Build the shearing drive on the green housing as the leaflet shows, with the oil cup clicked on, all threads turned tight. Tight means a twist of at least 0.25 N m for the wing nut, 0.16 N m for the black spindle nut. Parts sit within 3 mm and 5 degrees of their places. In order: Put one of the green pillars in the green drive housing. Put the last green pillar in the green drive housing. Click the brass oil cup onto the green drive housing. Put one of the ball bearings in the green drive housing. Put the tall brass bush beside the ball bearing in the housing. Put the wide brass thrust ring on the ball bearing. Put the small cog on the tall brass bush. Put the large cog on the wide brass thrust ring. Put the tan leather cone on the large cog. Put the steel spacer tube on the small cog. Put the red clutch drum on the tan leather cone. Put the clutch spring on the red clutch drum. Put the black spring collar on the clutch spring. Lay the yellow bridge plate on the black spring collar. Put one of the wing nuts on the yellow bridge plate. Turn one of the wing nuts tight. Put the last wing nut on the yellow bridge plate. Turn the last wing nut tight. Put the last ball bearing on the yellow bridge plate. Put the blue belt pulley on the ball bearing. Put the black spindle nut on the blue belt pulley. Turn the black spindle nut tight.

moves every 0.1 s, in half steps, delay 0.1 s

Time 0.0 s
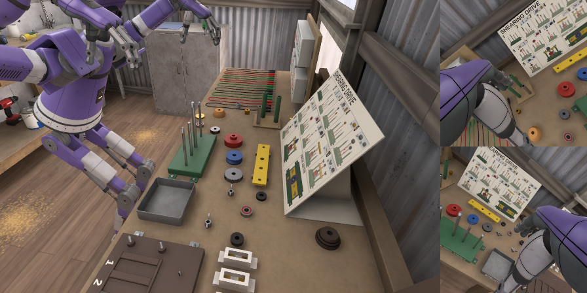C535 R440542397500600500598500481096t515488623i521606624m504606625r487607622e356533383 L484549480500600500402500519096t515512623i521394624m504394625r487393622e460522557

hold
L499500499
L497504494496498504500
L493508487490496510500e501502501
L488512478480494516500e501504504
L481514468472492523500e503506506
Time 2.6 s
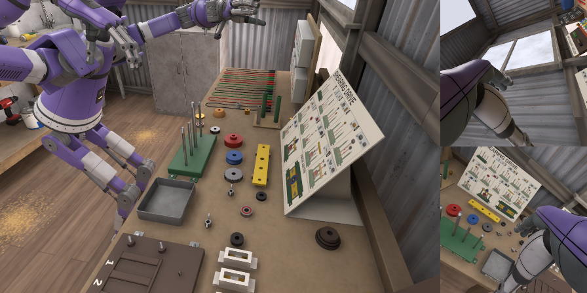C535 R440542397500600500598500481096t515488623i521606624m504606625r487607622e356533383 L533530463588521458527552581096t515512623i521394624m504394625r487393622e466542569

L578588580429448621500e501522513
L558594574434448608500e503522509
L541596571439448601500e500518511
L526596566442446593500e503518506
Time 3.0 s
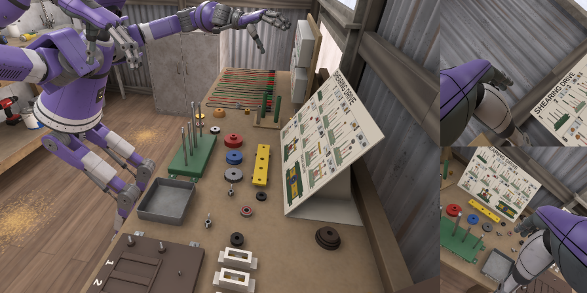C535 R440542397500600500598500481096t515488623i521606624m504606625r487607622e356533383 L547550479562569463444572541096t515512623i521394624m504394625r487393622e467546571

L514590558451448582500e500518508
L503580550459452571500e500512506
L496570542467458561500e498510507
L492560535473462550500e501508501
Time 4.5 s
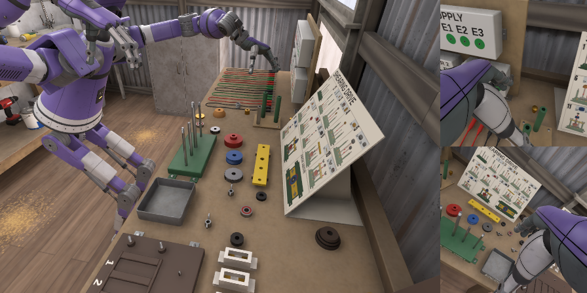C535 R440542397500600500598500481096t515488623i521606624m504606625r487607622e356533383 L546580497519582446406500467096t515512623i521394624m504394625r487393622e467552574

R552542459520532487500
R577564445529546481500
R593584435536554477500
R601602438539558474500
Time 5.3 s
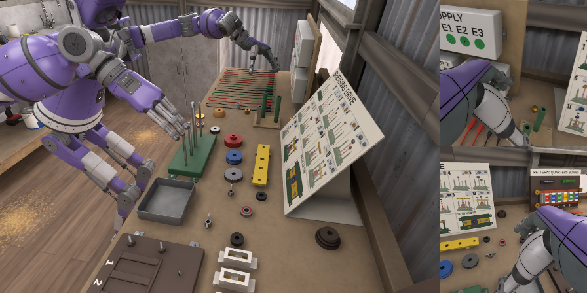C535 R472573380537587532568498427096t515488623i521606624m504606625r487607622e367557375 L546580497519582446406500467096t515512623i521394624m504394625r487393622e467552574

R534544498513516491500e516534496
R514518500506506495500e506510503
Re497498500
hold
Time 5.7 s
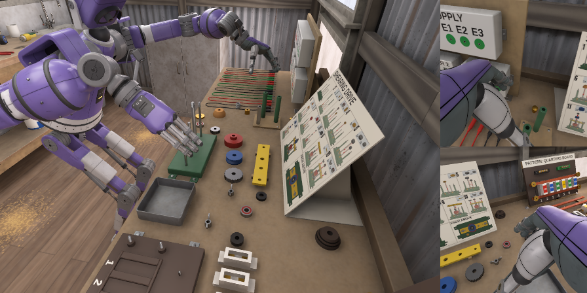C535 R479580379546582535561500420096t515488623i521606624m504606625r487607622e370565374 L546580497519582446406500467096t515512623i521394624m504394625r487393622e467552574

hold
hold
hold
R500500500e500496500 L500502500
R500502500e497486500 Le500494500
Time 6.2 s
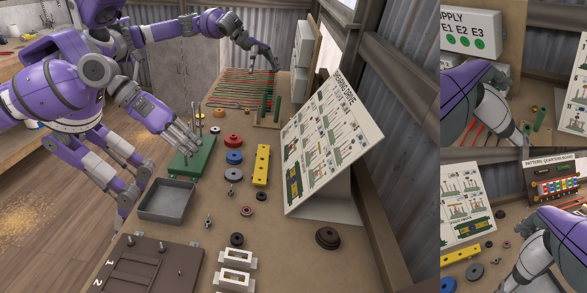C535 R479580379546582535561500420096t515488623i521606624m504606625r487607622e370565374 L546580497519582446406500467096t515512623i521394624m504394625r487393622e467552574

Re493472501 L500504500e499490499
Re491462503 Le499484501
Re491460503 Le496486498
Re494464500 Le496486498
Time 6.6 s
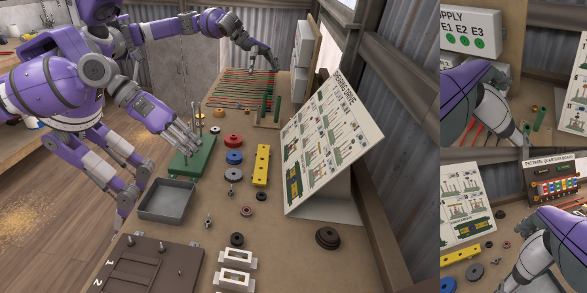C535 R479580379546582535561500420096t515488623i521606624m504606625r487607622e369560375 L546580497519582446406500467096t515512623i521394624m504394625r487393622e466550574

Re496468501 Le496486498
Re497470500 L501500499e496482498
R500500500e497474500 L500498500e497478497
R500500500e499478501 L500498500e497478497
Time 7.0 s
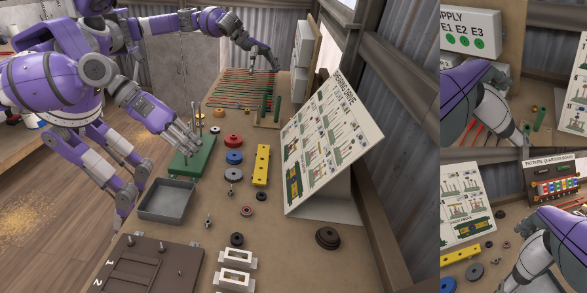C535 R479580379546582535561500420096t515488623i521606624m504606625r487607622e367553375 L546580497519582446406500467096t515512623i521394624m504394625r487393622e466547574

R500498500e499484501 Le497484497
R500500500
hold
hold
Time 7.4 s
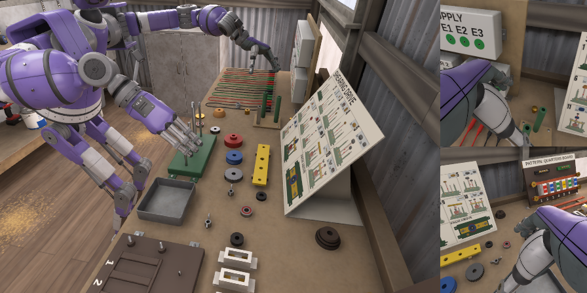C535 R479580379546582535561500420096t515488623i521606624m504606625r487607622e367550375 L546580497519582446406500467096t515512623i521394624m504394625r487393622e465543574

hold
hold
hold
Li499500500m500510500r500504501
Li497500500m500534493r500524499
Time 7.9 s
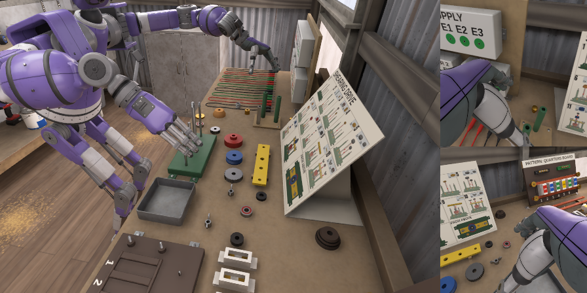C535 R479580379546582535561500420096t515488623i521606624m504606625r487607622e367550375 L546580497519582446406500467096t515512623i521394624m504394625r487393622e465544574

Li495500500m501555471r501558481
Li495500500m502550457r502560455
Lm502528461r503539449
hold
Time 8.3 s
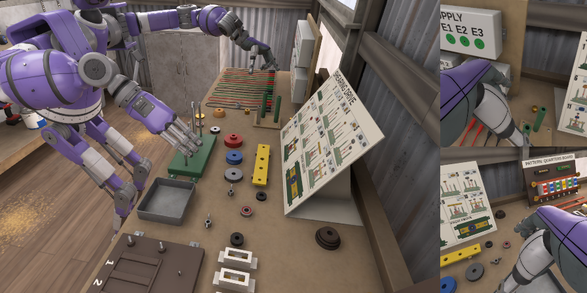C535 R479580379546582535561500420096t515488623i521606624m504606625r487607622e367550375 L546580497519582446406500467074t515512623i516395624m505453591r489456592e465544574

Lm501503492r501501488
Lm500500495r500500495
Lr500499496
Lm500499497
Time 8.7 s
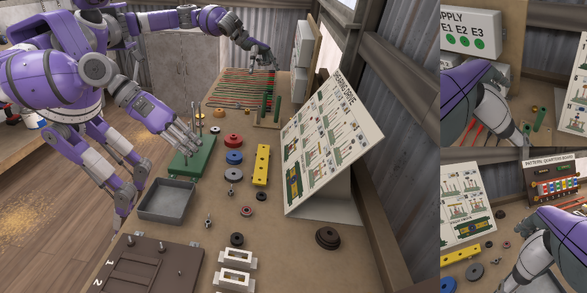C535 R479580379546582535561500420096t515488623i521606624m504606625r487607622e367550375 L546580497519582446406500467072t515512623i515395624m506457576r490460568e465544574

hold
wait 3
L500516500t500499500i500505501
L499538499t500494502i500512502
L500570500t500489501i500517501
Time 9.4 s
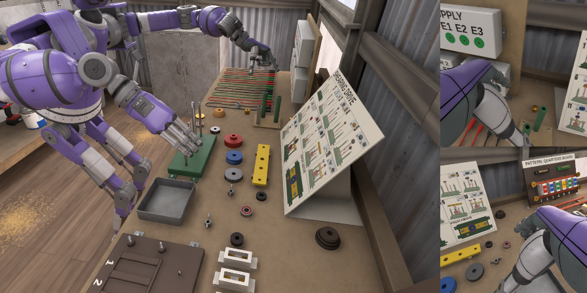C535 R479580379546582535561500420096t515488623i521606624m504606625r487607622e367550375 L546582497519582446406500467070t515511623i515398624m506456574r490459566e465544574

L500586500t500485501i500514501
L500578500i500512500e500534497
L500554500t500490500i500512500e500520497
L500526500t500488500i500511500
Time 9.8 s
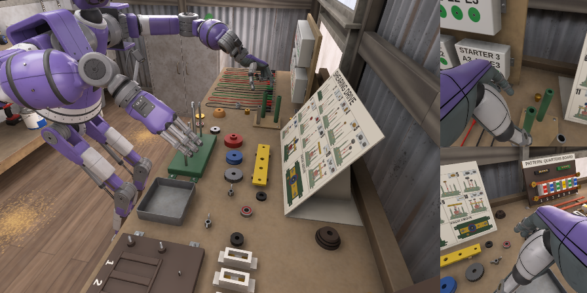C535 R479580379546582535561500420096t515488623i521606624m504606625r487607622e367550375 L546597497519582446406500467046t515496625i515416626m506456574r490459566e466552573

Lt500488500i500512500
Lt500490500i500507500
Lt500491500i500506500
Lt500491500i500504500
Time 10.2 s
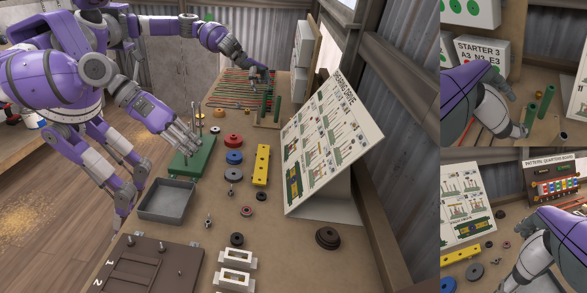C535 R479580379546582535561500420096t515488623i521606624m504606625r487607622e367550375 L546600497519582446406500467027t515484625i515428626m506456574r490459566e466553573

Lt500497499i500507499
Lt501482496i502521494m500500498r500500498
Lt500497500i499500500m499500500r500501500
Lt500490498i501506498m500500499r500500499
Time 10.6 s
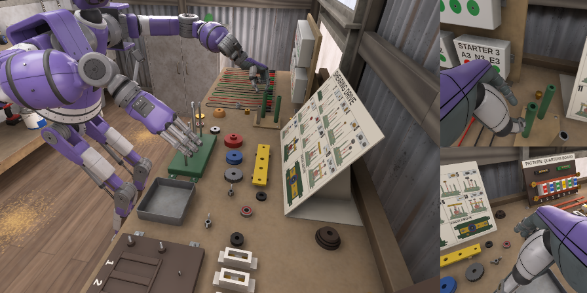C535 R479580379546582535561500420096t515488623i521606624m504606625r487607622e367550375 L546600497519582446406500467007t516471623i516442623m506456573r490459565e466553573

Lt499506502i498488503m500500501r500500501
Li499493501
hold
Lt500502500
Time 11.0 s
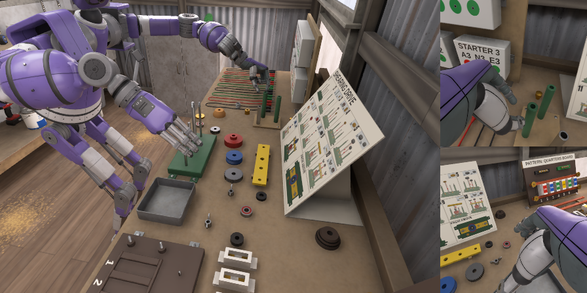C535 R479580379546582535561500420096t515488623i521606624m504606625r487607622e367550375 L546600497519582446406500467014t515474624i515433625m506456574r490460566e466553573

hold
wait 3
L502510493
L505518482
L507528472
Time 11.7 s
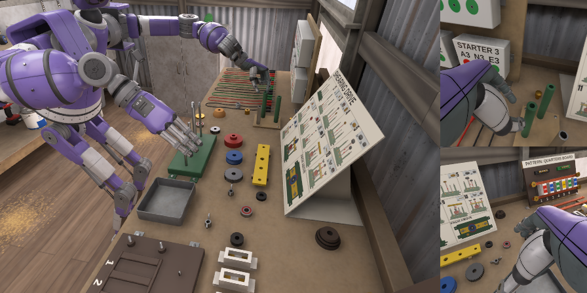C535 R479580379546582535561500420096t515488623i521606624m504606625r487607622e367550375 L546601496519582446406500467016t515475624i515432625m506456574r490460566e466553573

L508532468
L506532478
L503526486t500497500i500502500
L502520496t500492500i500507500
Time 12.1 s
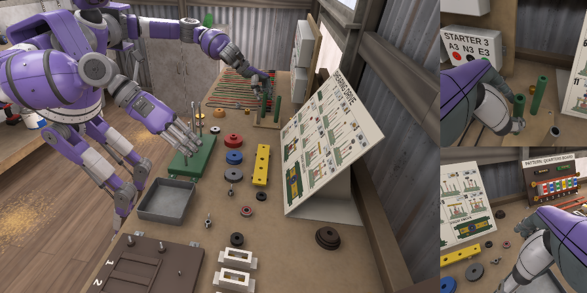C535 R479580379546582535561500420096t515488623i521606624m504606625r487607622e367550375 L547607490519582446406500467016t515475624i515432625m506456574r490460566e467557567

L501518499t500493500i501507500
L500512500t501495499i501504499m500500499r500500499
Lt501491498i501508498m500500497r500500497
Li501508498
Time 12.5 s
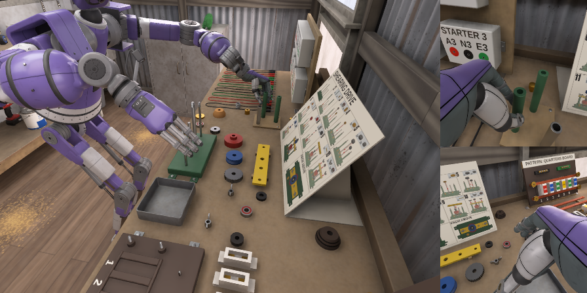C535 R479580379546582535561500420096t515488623i521606624m504606625r487607622e367550375 L547610490519582446406500467006t515468624i516438625m506456574r490460565e467559566

Lt500494499i500506499m500500497r500500497
Lt500494498i501506498m500500497r500500497
Lt500492498i501507498m500500497
Lm500500497r500500497
Lm500500497r500499497
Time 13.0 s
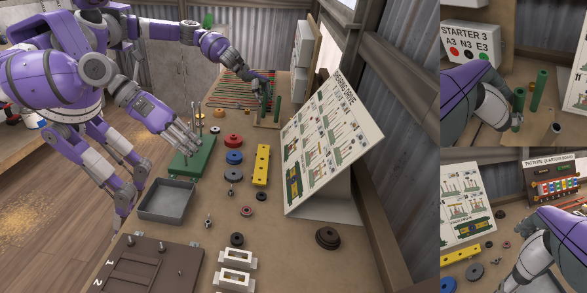C535 R479580379546582535561500420096t515488623i521606624m504606625r487607622e367550375 L547610490519582446406500467005t515467624i516439625m507456569r490459561e467559566

Lt501492498i501508498m500500497
Lm500500497r500499498
L500498500t501491498m500500497r500499498
L500490500i501509497
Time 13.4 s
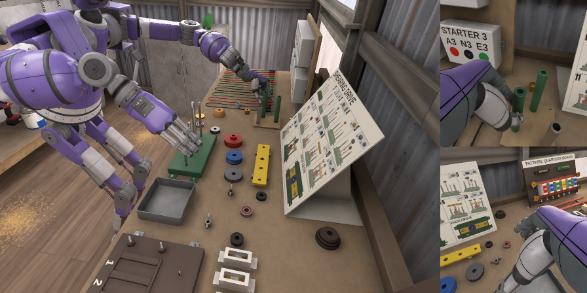C535 R479580379546582535561500420096t515488623i521606624m504606625r487607622e367550375 L547610490519582446406500467004t515467624i515439625m507456566r490458558e467559566

L501478499t501491497m500499498r500499499
L501456499t501490497i502510497e501472504
L499438499e501462507
L490424495500504500500t501489497i502510497e500458511
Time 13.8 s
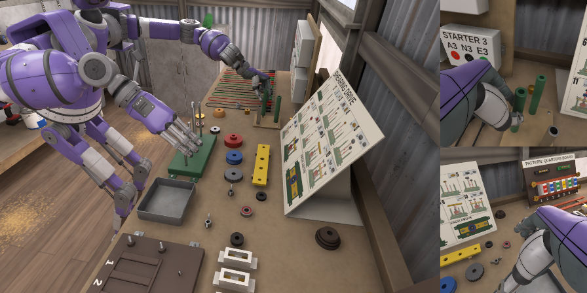C535 R479580379546582535561500420096t515488623i521606624m504606625r487607622e367550375 L547606490519582446406500467005t515467624i516439625m507455563r490457556e467557566

L481418488500506500500e500458508
L471406478500510500500e498452507
L461402470500512500500i501511497e497450506
L452404466500514500500
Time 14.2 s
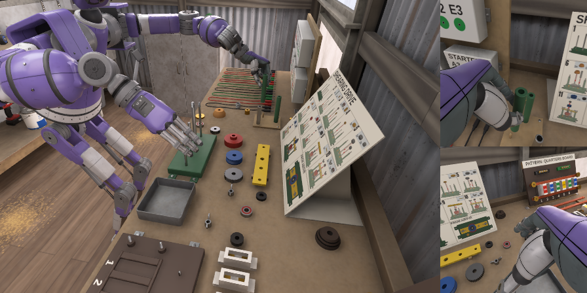C535 R479580379546582535561500420096t515488623i521606624m504606625r487607622e367550375 L544588487517582445404500471005t515466624i516439625m507455563r490457556e467548568

L441412460501516501500
L431434452501516501500
L418448442500516500500
L413474439500514500500e500476486
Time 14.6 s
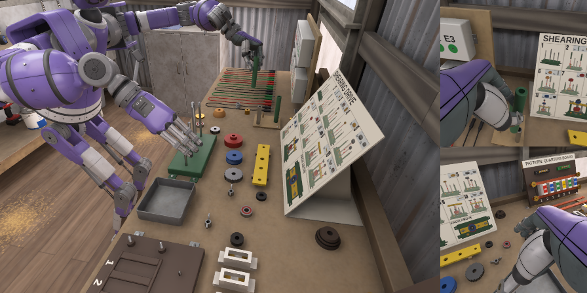C535 R479580379546582535561500420096t515488623i521606624m504606625r487607622e367550375 L531570479511582444402500481004t515466624i515439625m507455563r490457556e466539568

L410488436499514501500e502480482
L409496435499514501500
L407500436501514501500
L405498433500514500500
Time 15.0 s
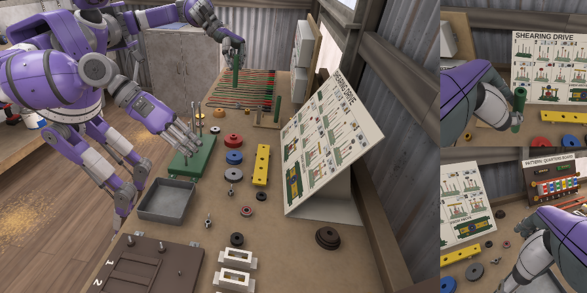C535 R479580379546582535561500420096t515488623i521606624m504606625r487607622e367550375 L513567466505582443400500491004t515466624i515439625m507455563r490457556e467535565

L409500435500514500500e504486455
L412500438500512500500
L414502440500512500500
L438514457500510503500
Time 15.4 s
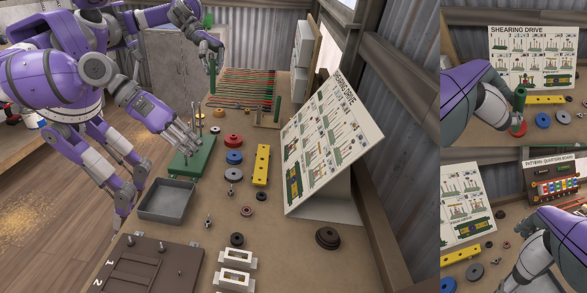C535 R479580379546582535561500420096t515488623i521606624m504606625r487607622e367549375 L493567453501582443400501500004t515466624i515439625m507455563r490457556e468533556

L467520476
L489516491
hold
L500500500
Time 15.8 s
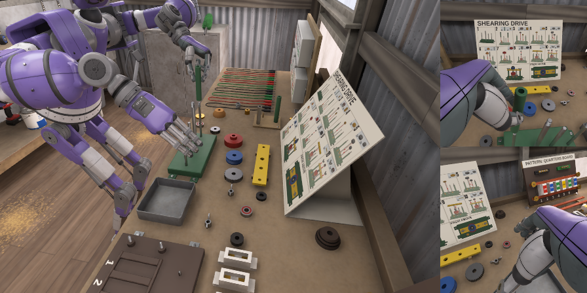C535 R479580379546582535561500420096t515488623i521606624m504606625r487607622e367550375 L484570446497582443400500504004t515466624i515439625m507455563r490457556e469534550

hold
L501500501499500499500
L500504503497500497500
L500508503494500497500
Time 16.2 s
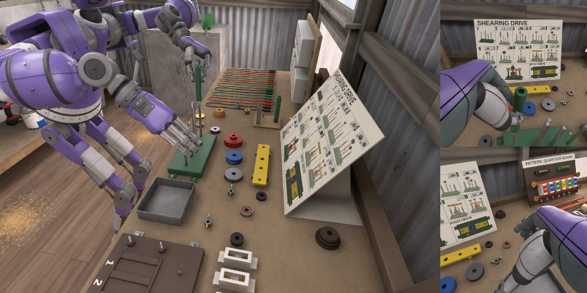C535 R479580379546582535561500420096t515488623i521606624m504606625r487607622e367550375 L484570446497582443400500504004t515466624i515439625m507455563r490457556e469534550

L500510503
L500510503497500500500
L500510500
L500508500
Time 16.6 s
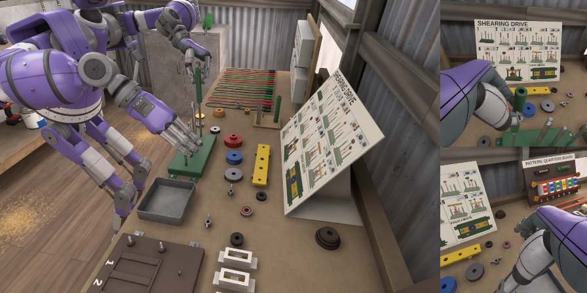C535 R479580379546582535561500420096t515488623i521606624m504606625r487607622e367550375 L484572447498580440400501504004t515466624i515439625m507455563r490457556e469537552

hold
hold
hold
L500516500e500500500
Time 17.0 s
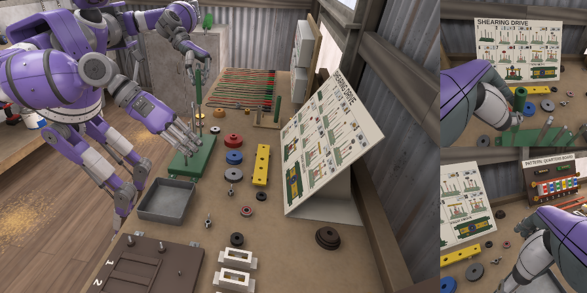C535 R479580379546582535561500420096t515488623i521606624m504606625r487607622e367549375 L484573447498580440400501504004t515466624i515439625m507455563r490457556e469537552

L500534500
L500558500
L500576500
L500588500e504552499
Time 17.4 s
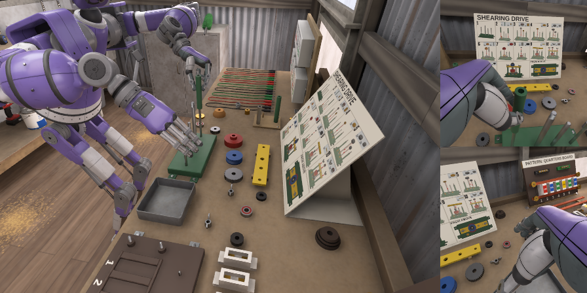C535 R479580379546582535561500420096t515488623i521606624m504606625r487607622e367550375 L484579447498580440400501504004t515466624i515439625m507455563r490457556e469540552

L500588500499500499500e502550496
L500584500e500550497
L500578500e499550496
L500558500
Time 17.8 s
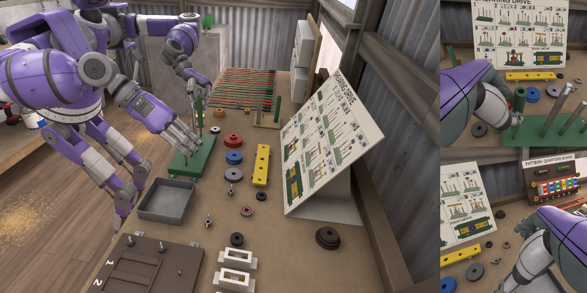C535 R479580379546582535561500420096t515488623i521606624m504606625r487607622e367550375 L484597447499580440400502505005t515466624i515440625m507455563r490457556e470551551

L500534500
L500516500
hold
hold
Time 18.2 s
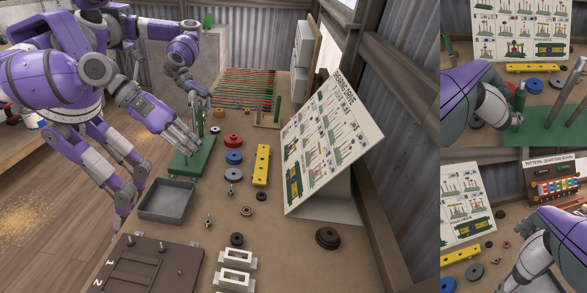C535 R479580379546582535561500420096t515488623i521606624m504606625r487607622e367550375 L484606447499580440400502504004t515466624i515439625m507455563r490457556e470557551

hold
Rm500499500
Ri498500500m500485500r500492501
Ri496500500m500453485r500462496
Ri495500500m501445465r502437471
Rm502457453r502446450
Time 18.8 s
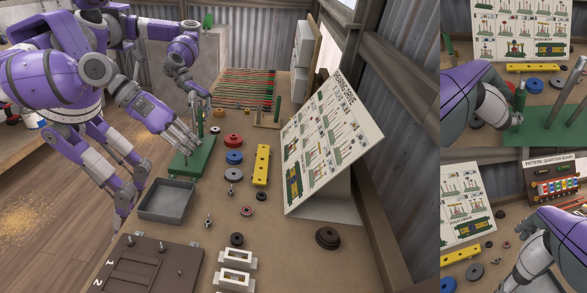C535 R479580379546582535561500420093t515488623i519606624m504587624r487594623e367550375 L484606447499580440400502504005t515466624i515439625m507455563r490457556e470557551

Ri498500500m502481464r503471453
Rr501495472
Rm501499494
Rm500500498r500501495
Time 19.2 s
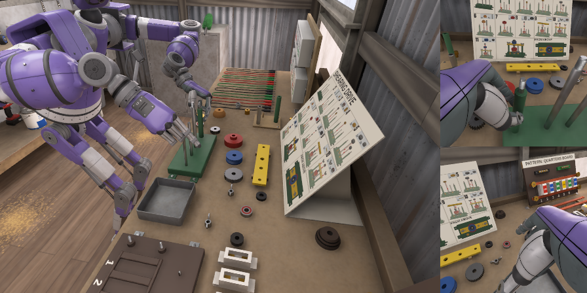C535 R479580379546582535561500420072t515488623i516605624m506544576r490539571e367550375 L484606447499580440400502504005t515466624i515439625m507455563r490457556e470557551

R503498509500502500500t500505501i499495501r500500498 Lt501495498i501505498
R509494524t500511501i500489501 Lt500499500i500501500
R520490547500504500500t500512501i500489501 Lt500501500i500499500
R531484575501508501500t500513500i500487500 Lt500502500i500498500
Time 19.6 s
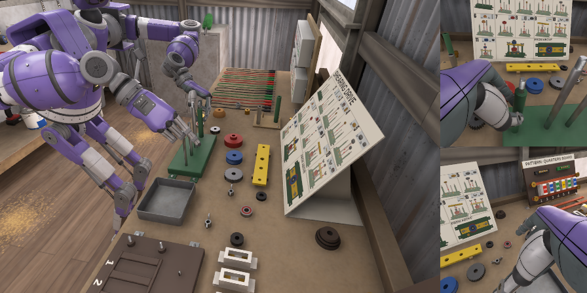C535 R480579382546582534560500420064t515493624i515600625m506544575r490540566e368554375 L484606447499580440400502504006t515467624i515439625m507455563r490457556e469557551

R541480596501510501500t500512500i500487500 Lt500502500i500498500
R545476603500510500500t500513500i500487500 Lt500503500i499497500
R543476605500510500500t500514500i500487500 L501496507t500504500i499496500m500501504r500501504
R541474599499510501500t500512500i500488500 L502492520i500497500r500501505
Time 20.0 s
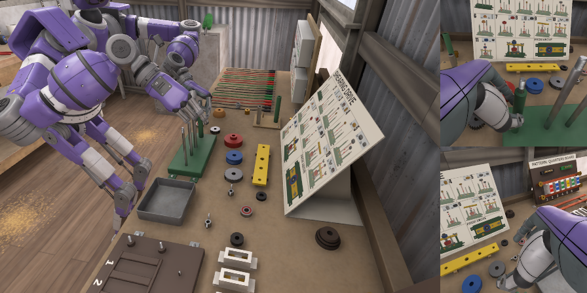C535 R487575400548582532555501416040t515508624i515583625m506544575r490540566e388571379 L484606447499580440400502504009t515469624i515436626m507455563r490457556e470557551

R534478586499510501500t500510500i500489500 L502482534m500501508r500501505
R526484566t500509500i500496500 L503468544m500500505r500501505e497472544
R514492539500504500500t500502500i500496500e538494517 L511454550501498501500t501503500i500498500r500501505e495460551
Rt500503500 L526446555501492501500m499500502r500501504e493458551
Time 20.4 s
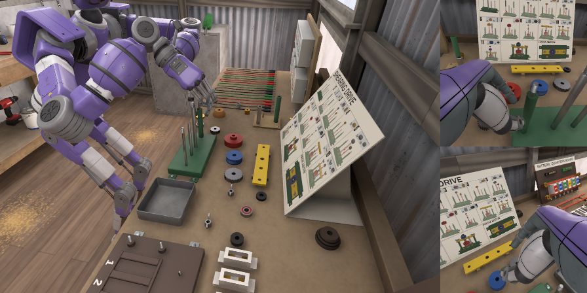C535 R495571417549582528549500413020t515522624i515571625m506544574r490540566e408574387 L485602453499580440400502504013t514473624i515433626m507456570r490459562e469555557

Rt500502499i500496499 L543446561501486501500m499500502e490462553
Rt501514497i501486497m500500497r500500498 L556446563503482500500t500501500m500500502e488462552
R501502501t500502500i500498500m500500499r500500499 L564448563503480500500m500500502e487466545
Rt501510498i501491498m500500498r500500498 L567448563501480501500m500500502e486470541
